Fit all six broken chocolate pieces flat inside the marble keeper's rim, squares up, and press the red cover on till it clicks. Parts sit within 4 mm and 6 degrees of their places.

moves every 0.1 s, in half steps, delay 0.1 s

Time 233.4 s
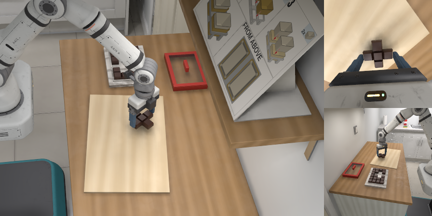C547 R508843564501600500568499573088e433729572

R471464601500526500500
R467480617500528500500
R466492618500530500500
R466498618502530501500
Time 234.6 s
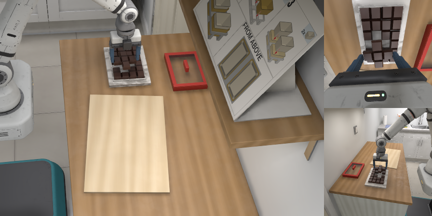C547 R488841634501600500598499520088e422724601

R498522512503504499500
R500516500
R498508499
hold
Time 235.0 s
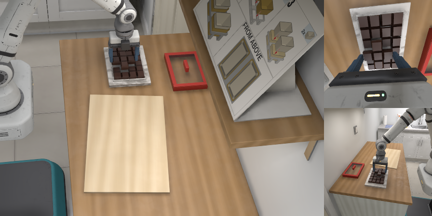C547 R487844636501600501598499519088e423725602

R500500500
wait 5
R500504500
R501508498
R501512498
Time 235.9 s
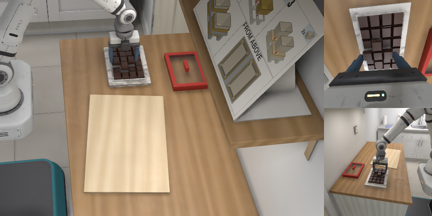C547 R487845636501600501598499519088e424726602

R500514500
R500512500
R500508500
R500506500
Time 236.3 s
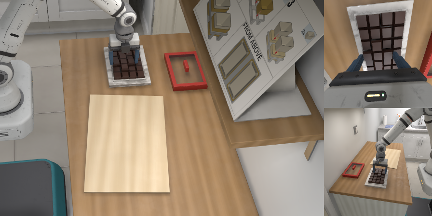C547 R487848636501600501598499519088e425727603

R500504500
R500502500
hold
hold
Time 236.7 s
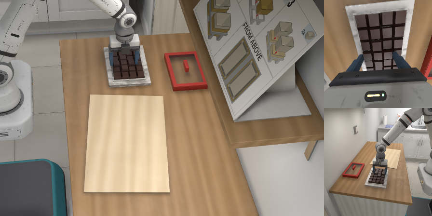C547 R488849636501600501598499519088e426727603

R500500500500500500510
R500500500500500500507
hold
hold
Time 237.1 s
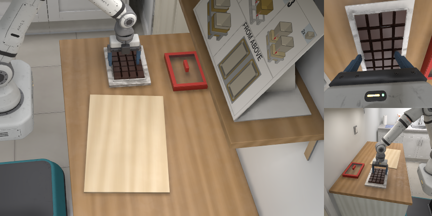C547 R488849636501600501598499519098e426727603

hold
hold
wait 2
R500484500500496500500
R504468500500490500472
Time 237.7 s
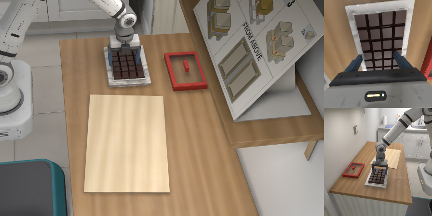C547 R488849636501600501598499519095e426727603

R525460500500474500500
R550460501499454502500
R577468502499440502500
R598478502500430500500
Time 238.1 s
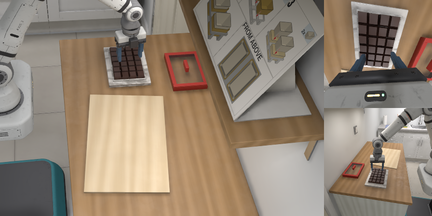C547 R495840636500600501590499543070e426727602

R606488502500426500500
R609494502500424500500
R609498502500424500500
R607502501500424500500
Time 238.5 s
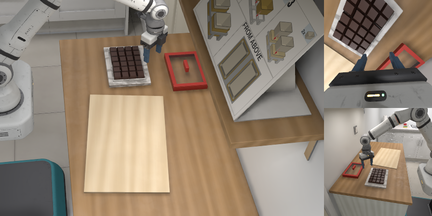C547 R518838637500600501554500584067e439736604

R606504502500424500500
R604506503501428498500
R587508501499440497500
R566512501499454497500
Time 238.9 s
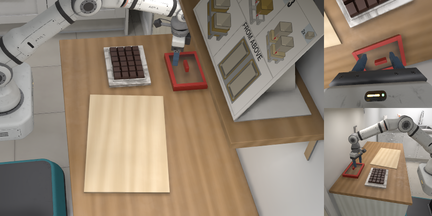C547 R540839637499600500502500600067e455753606

R540512502501468498500
R521512500500482500500
R507508499500492500500
R502506501
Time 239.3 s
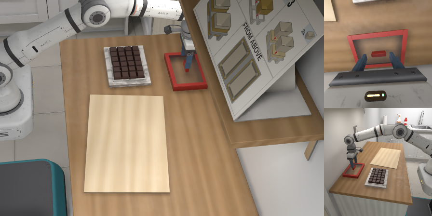C547 R548841637499600500481500598067e462765607

hold
hold
hold
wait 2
R503508502502500497500
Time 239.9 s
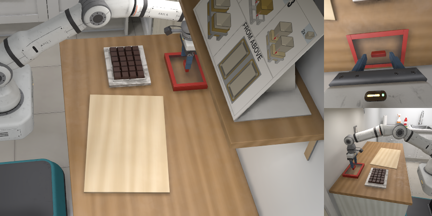C547 R548842637499600500481500598067e462765607

R507518504501500494500
R508530502
R503538502
R502530501
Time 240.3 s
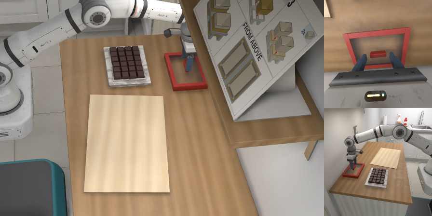C547 R550847638502600501481500598067e463767608

R500514500
R498506499
hold
R500500500
